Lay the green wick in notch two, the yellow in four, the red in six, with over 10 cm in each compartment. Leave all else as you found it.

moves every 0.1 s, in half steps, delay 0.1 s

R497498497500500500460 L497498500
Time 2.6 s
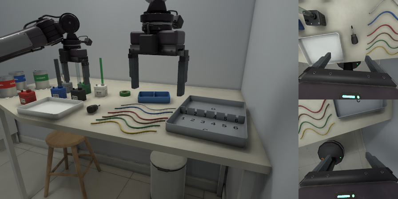C519 R505528353500600500585500448110e504429286 L428541430500600500585500448110e359517381

R490502510507502495460 L489498503501500499500
R481510529517502491460 L474498511507500495500
R472516542524504486500 L462498517508500494500e476506488
R466516548529506483500 L460496520508500494500e477506487
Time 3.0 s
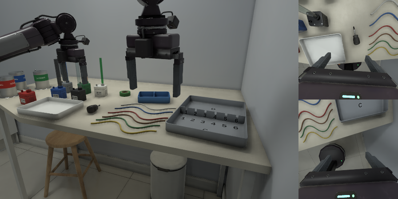C519 R503530358504600508585501447102e504431285 L425541432502600503585500448110e356517380

R465518552532506483460 L461498518510500495500e476504488
R465520555530506482460 L461498518510500495500e474504487
R463524558529510483460e485638475 L461498518510500493500
R458524560528514485465e470656486 L461498518510500493500
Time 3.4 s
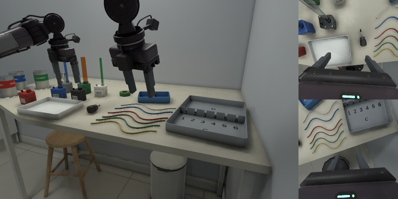C519 R496535370518594530582502442044e503443281 L417540436506599510585500448110e350518377

R450524560524520486500e458660504 L460496520510500495500
R441528560519526488500e451650520 L458496521510500495500
R440530559517528491500e443628532 L463498520508500494500
R438528555511532497500e445610547 L465500517508500494500
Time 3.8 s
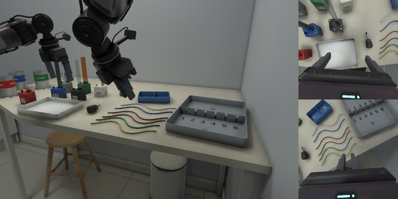C519 R485542383532585541571506430017e495477282 L408540441511598517585500448110e344519373

R440528550503532503500e434610559 L475498509
R442526550499530507500e413608564 L489498503
R445526547495528514500
R451524541492524520500
